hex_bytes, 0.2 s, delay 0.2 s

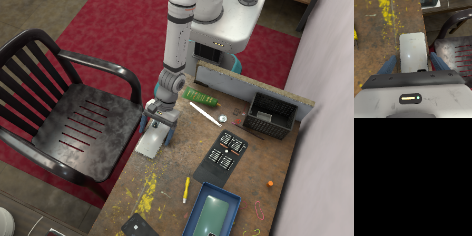R -75 967 387, -28 79 -55, -89 0 46, 94. Camera 984, 0 90 43, 100 -1 0

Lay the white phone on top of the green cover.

8008008008008008005AD
